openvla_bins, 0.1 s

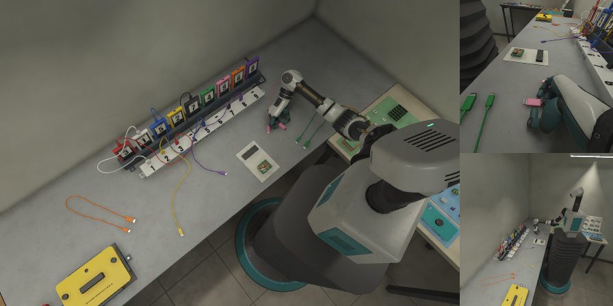R 237 -123 1288, 25 74 62, -87 46 -19, 15, tips 17 26 106, 18 68 108, 7 43 74, -10 40 66, -22 39 60. Base. Camera 1143, 1 -38 -93

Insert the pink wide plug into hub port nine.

128 128 128 128 128 128 23 128 128 128 128 128 128 128 128 128 128 128 128 128 128 128 128 128 128
